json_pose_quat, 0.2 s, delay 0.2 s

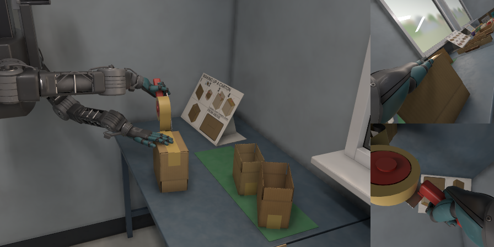R 667 83 1130, 92 -30 24, 34 34 -88, 0, tips 32 67 103, 18 38 74, 6 34 69, -9 30 67. L 512 -156 923, 38 -28 -88, -71 53 -47, 31, tips 56 -104 74, 28 -145 94, 5 -155 100, -17 -146 95. Base. Camera 226 -1429 1652, 29 86 -41, 95 -32 1
{"right": {"position": [0.667, 0.083, 1.130], "rotation": [0.591, -0.243, 0.567, -0.520], "gripper": 0.000, "thumb": [0.032, 0.067, 0.103], "index": [0.018, 0.038, 0.074], "middle": [0.006, 0.034, 0.069], "ring": [-0.009, 0.030, 0.067]}, "left": {"position": [0.512, -0.156, 0.923], "rotation": [0.112, -0.436, 0.866, -0.216], "gripper": 0.031, "thumb": [0.056, -0.104, 0.074], "index": [0.028, -0.145, 0.094], "middle": [0.005, -0.155, 0.100], "ring": [-0.017, -0.146, 0.095]}, "base": [0.000, 0.000, 0.000]}

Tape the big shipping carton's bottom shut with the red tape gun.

{"right": {"position": [0.667, 0.079, 1.108], "rotation": [0.582, -0.251, 0.568, -0.525], "thumb": [0.027, 0.073, 0.099], "index": [0.017, 0.037, 0.067], "middle": [0.005, 0.036, 0.067], "ring": [-0.008, 0.030, 0.064]}, "left": {"position": [0.508, -0.153, 0.910], "rotation": [0.097, -0.442, 0.870, -0.193], "gripper": 0.015, "thumb": [0.055, -0.104, 0.075], "index": [0.026, -0.138, 0.103], "middle": [0.005, -0.143, 0.111], "ring": [-0.018, -0.135, 0.106]}}
